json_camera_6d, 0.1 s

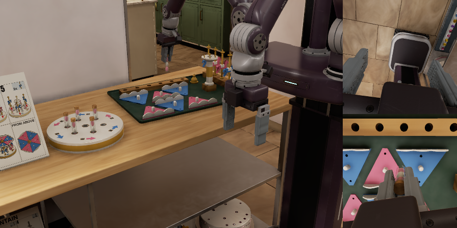R -24 -255 1838, -11 83 55, 78 -27 56, 17. L 173 42 956, 2 92 40, -58 -31 75, 94. Base. Camera 1466, -2 -92 -40
{"right": {"position": [-0.024, -0.255, 1.838], "rotation": [-0.612, -0.489, 0.622, 0.784, -0.267, 0.561], "gripper": 0.017}, "left": {"position": [0.173, 0.042, 0.956], "rotation": [-0.812, 0.250, -0.527, -0.583, -0.309, 0.752], "gripper": 0.094}, "base": [0.000, 0.000, 0.000]}

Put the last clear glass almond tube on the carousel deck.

{"right": {"position": [-0.056, -0.231, 1.783], "rotation": [-0.706, -0.450, 0.547, 0.696, -0.297, 0.654], "gripper": 0.009}, "left": {"position": [0.173, 0.042, 0.956], "rotation": [-0.812, 0.249, -0.527, -0.583, -0.310, 0.751], "gripper": 0.094}, "base": [0.000, 0.000, 0.000]}
